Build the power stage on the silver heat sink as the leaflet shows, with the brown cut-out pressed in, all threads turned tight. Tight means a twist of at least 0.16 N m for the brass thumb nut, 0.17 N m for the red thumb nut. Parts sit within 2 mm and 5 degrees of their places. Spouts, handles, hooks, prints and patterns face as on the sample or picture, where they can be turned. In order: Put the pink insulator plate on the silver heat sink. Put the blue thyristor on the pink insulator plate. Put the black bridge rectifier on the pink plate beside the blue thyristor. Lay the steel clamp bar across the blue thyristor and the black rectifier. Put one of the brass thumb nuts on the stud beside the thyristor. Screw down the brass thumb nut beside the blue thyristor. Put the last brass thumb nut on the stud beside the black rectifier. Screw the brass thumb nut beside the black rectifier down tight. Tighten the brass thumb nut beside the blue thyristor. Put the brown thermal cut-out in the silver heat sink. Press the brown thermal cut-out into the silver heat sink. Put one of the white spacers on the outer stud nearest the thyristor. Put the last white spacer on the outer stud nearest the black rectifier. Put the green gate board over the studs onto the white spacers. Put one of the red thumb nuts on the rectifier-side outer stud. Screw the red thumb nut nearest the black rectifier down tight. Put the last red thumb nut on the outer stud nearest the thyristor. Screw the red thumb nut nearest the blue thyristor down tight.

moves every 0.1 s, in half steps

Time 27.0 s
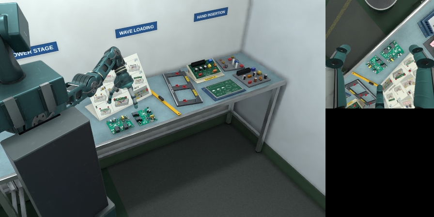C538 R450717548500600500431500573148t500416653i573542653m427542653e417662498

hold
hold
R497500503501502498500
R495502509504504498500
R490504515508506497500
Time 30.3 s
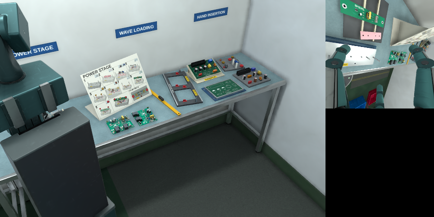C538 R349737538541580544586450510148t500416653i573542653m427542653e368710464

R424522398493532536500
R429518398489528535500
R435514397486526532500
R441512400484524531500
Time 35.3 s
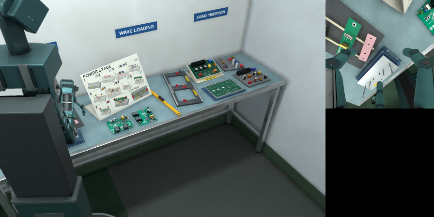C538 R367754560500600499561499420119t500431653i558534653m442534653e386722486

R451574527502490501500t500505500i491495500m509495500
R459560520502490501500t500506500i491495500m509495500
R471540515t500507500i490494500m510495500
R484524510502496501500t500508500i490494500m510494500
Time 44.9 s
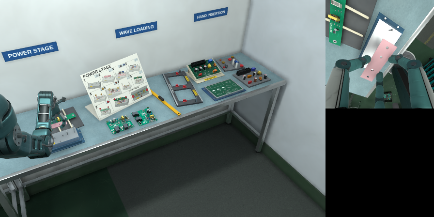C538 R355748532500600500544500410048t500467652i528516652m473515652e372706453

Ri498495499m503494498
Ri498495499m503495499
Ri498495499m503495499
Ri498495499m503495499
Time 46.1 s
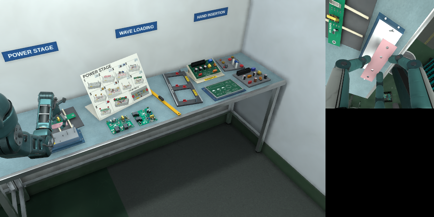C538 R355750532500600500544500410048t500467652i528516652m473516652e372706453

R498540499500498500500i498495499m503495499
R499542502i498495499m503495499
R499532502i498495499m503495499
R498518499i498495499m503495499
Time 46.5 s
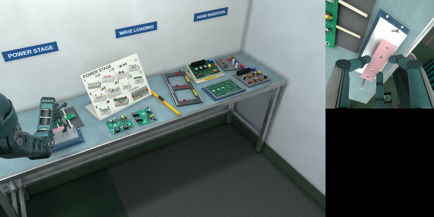C538 R355758533500600500545500410048t500467652i528516652m473516652e372707452

Ri498495499m503494498
Ri498495499m503494498
Ri498495499m503495498
Ri498495499m503495499
Ri498495499m503495499
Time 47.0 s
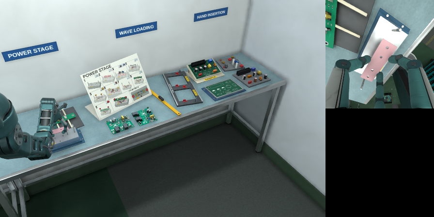C538 R354759532500600500545500410047t500467652i528516652m473515652e372707451

Ri498495499m503495499
Ri498495499m503495499
Ri498495499m503495499
R500504500i498495499m503495499
R500510500502498501500i498495499m503494498
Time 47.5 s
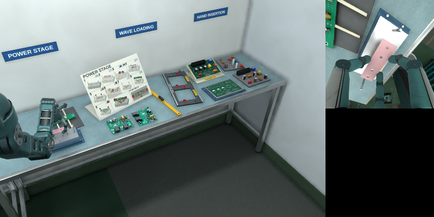C538 R354759532500600500545500410048t500467652i528516652m473516652e372707451

R500512500i498495499m503494498
R500512500i498495499m503495498
R500512500i498495499m503495499
R500510500i498495499m503495499
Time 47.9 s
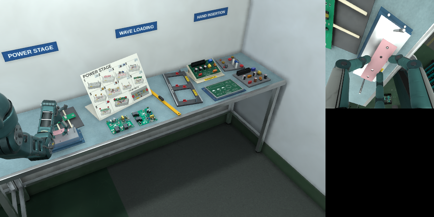C538 R354762532500600501545501411048t500467652i528516652m473515652e372708451

R500506500i498495499m503495499
R500502500i498495499m503495499
Ri498495499m503495499
Ri498495499m503495499
Ri498495499m503495498
R500504500i498495499m503494498
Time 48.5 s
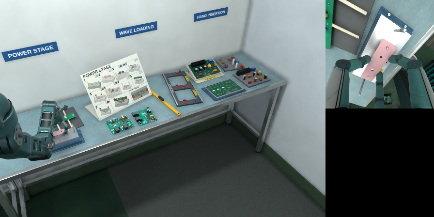C538 R354763533500600501545501411048t500467652i528516652m473516652e372708451

R500510500i498495499m503495498
R500516500i498495499m503495499
R501522498i498495499m503495499
R501522498i498495499m503495499
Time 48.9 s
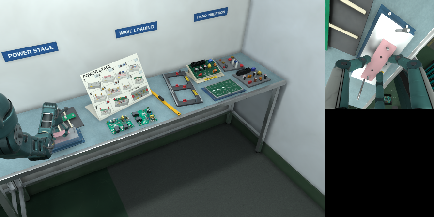C538 R354766533500600501545501411048t500467652i528516652m473516652e372708451

R500518500i498495499m503495499
R499510502i498495499m503495499
Ri498495499m503495499
Ri498495499m503495498
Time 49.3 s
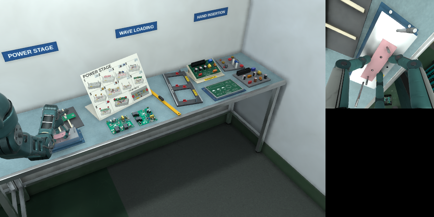C538 R354769533500600501545501411048t500467652i528516652m473516652e372707451

Ri498495499m503495498
R501500498i498495499m503495499
Rt500503499i499498499m502497499
Rt500501500i499500500m500500501
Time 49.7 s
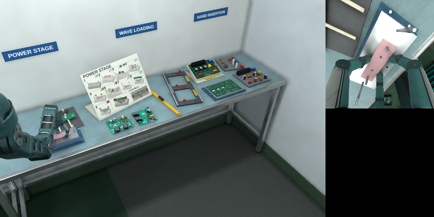C538 R354769532500600501545501411048t500467652i528516652m473516652e372708451

R500500500t500499500i501500500m499500500
Rt500499500i502501500m498501500
Rt500498500i502501500m498501500
Rm498501500
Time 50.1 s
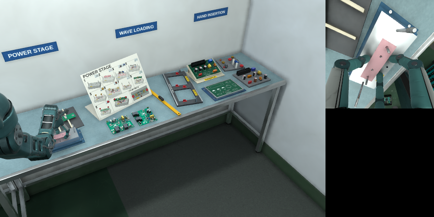C538 R354769533500600501545501411052t500465653i529517652m472516652e372708451

hold
Rm498501500
R500496500t500501500
R500486500
R508478494500498500500i501501500m499501500
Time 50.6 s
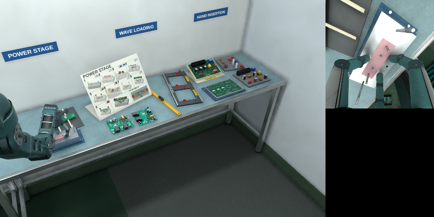C538 R354767533500600501545501411054t500464653i530517652m470518652e372708451

R523472485500492500500t500499500
R546474474500486500500t500499500
R568480461498478499500
R584488451497474500500
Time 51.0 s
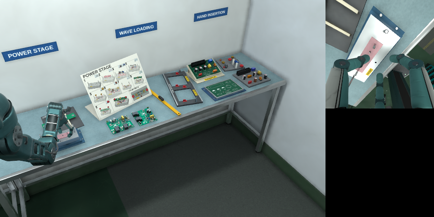C538 R363762527500600501554501416056t500464653i531518652m469518652e377711446

R592490444497472500500
R595492444498472499500
R594494446498474499500
R585494449497478500500
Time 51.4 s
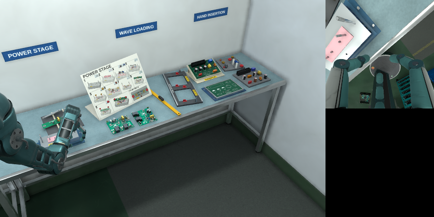C538 R383760515500600500570500429056t500464653i531518652m469518652e386716438

R570494457499482502500
R551498468500486500500
R532498480498492499500
R518498491
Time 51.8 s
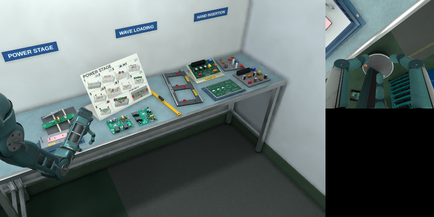C538 R395759508500600500577501437056t500464653i531518652m469518652e390717435

hold
hold
R500500500
hold
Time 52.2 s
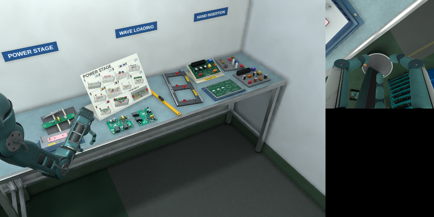C538 R396759508500600500577500437056t500464653i531518652m469518652e391717435

B501500500
B504500500
B508500499
B512500498
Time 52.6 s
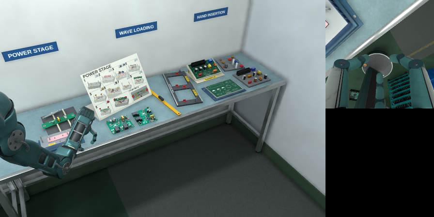C538 R398759509500600500577500437056t500464653i531518652m469518652e392717436

B517500497
B521500496
B525500495
B529500494
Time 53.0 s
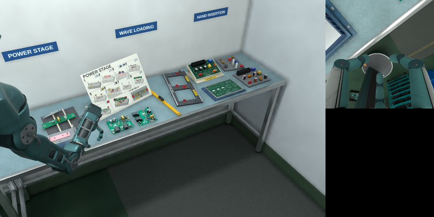C538 R404759514500600500577500436056t500464653i531518652m469518652e398717442

B533500494
B537500493
B541500493
B544499493
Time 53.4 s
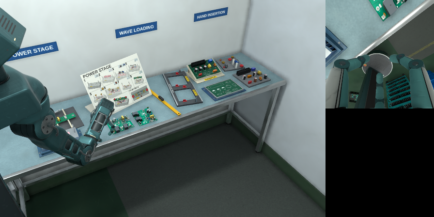C538 R418759525500600500576500435056t500464653i531518652m469518652e411717453

B548499493
B551499494
B554500494
B557500493
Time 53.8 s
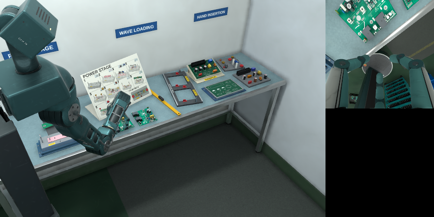C538 R439759541500600500574500433056t500464653i531518652m469518652e428717467

B560499491
B562499490
B565499492
B567500493
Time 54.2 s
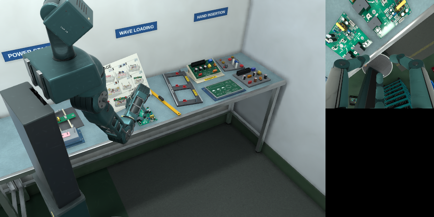C538 R463759557500600500572500431056t500464653i531518652m469518652e449717483

B569499491
B571499489
B572499490
B573499491
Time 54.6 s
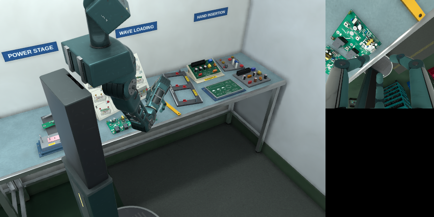C538 R491759576500600500570500429056t500464653i531518652m469518652e474717502

B574499490
B576499490
B576499491
B576499490
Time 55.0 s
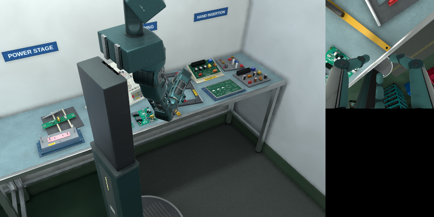C538 R517759592500600500568500427056t500464653i531518652m469518652e502717521

B576499490
B576499490
B575499490
B575499490
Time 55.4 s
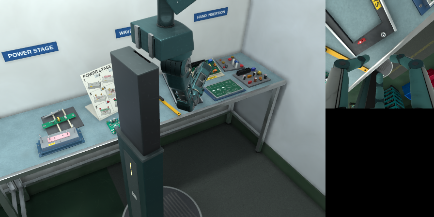C538 R551759612500600500565500424056t500464653i531518652m469518652e530717539

B575499490
B573500491
B572500491
B570499489
